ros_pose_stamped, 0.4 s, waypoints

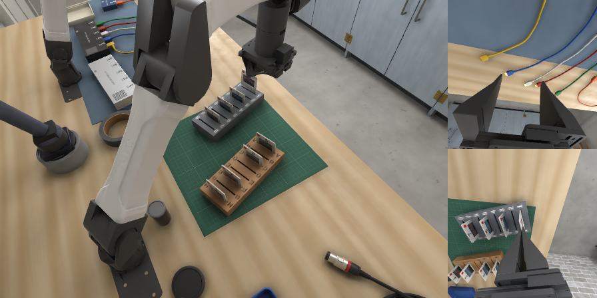R 470 -75 906, -4 8 -100, 96 29 -2, 1. L 397 295 926, -1 2 -100, 1 100 2, 75. Camera 190 -535 1340, 22 55 -81, 87 -48 -9
right_pose: {position: {x: 0.4700, y: -0.0752, z: 0.9057}, orientation: {x: -0.597, y: -0.801, z: -0.019, w: 0.041}}
right_gripper: {position: 0.0009}
left_pose: {position: {x: 0.3974, y: 0.2952, z: 0.9259}, orientation: {x: -0.003, y: -1.000, z: -0.009, w: 0.003}}
left_gripper: {position: 0.0750}

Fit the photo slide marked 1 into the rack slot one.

right_pose: {position: {x: 0.4715, y: -0.0766, z: 0.9002}, orientation: {x: -0.606, y: -0.795, z: -0.011, w: 0.040}}
right_gripper: {position: 0.0000}
left_pose: {position: {x: 0.3974, y: 0.2950, z: 0.9259}, orientation: {x: -0.003, y: -1.000, z: -0.009, w: 0.003}}
